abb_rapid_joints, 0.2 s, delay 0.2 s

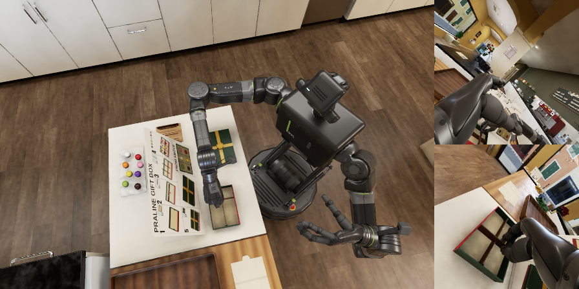R joints 98 38 -90 102 89 -48 -7, 520 -40 896, 12 3 -99, 36 93 8, 0, tips 15 39 124, 24 53 125, 6 51 125, -10 43 56, -22 42 51. L joints 36 46 30 133 98 -61 81, 358 226 1232, 9 -99 6, -96 -10 -25, 96, tips 15 12 123, 21 -106 124, 4 -106 125, -13 -107 122, -28 -104 102. Torso joints 205. Base. Camera 633 171 1940, -24 -36 -90, -78 62 -4
T_ROB_R: MoveAbsJ [98.1,38.4,-90.0,101.6,89.0,-48.4,-6.7], vmax, fine, tool0;
T_ROB_R: g_MoveTo 0.0;
T_ROB_R: Set_thumb [14.8,39.2,123.5];
T_ROB_R: Set_index [23.8,53.1,125.5];
T_ROB_R: Set_middle [6.0,51.1,125.3];
T_ROB_R: Set_ring [-9.9,43.0,55.6];
T_ROB_R: Set_little [-22.0,42.2,50.7];
T_ROB_L: MoveAbsJ [36.3,45.5,29.9,133.1,98.4,-61.0,80.6], vmax, fine, tool0;
T_ROB_L: g_MoveTo 96.0;
T_ROB_L: Set_thumb [15.0,12.0,123.1];
T_ROB_L: Set_index [21.1,-105.7,124.2];
T_ROB_L: Set_middle [4.0,-106.2,125.3];
T_ROB_L: Set_ring [-12.6,-106.9,121.5];
T_ROB_L: Set_little [-28.1,-104.4,102.2];
Set_torso [205.5];
Set_base [0.0,0.0,0.0];

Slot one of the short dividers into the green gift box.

T_ROB_R: MoveAbsJ [95.1,38.3,-89.5,99.1,92.0,-47.5,-10.0], vmax, fine, tool0;
T_ROB_R: Set_thumb [14.2,47.2,120.6];
T_ROB_R: Set_index [22.4,49.4,124.1];
T_ROB_R: Set_middle [5.6,45.9,122.8];
T_ROB_R: Set_ring [-10.0,43.2,55.4];
T_ROB_R: Set_little [-21.6,42.2,50.9];
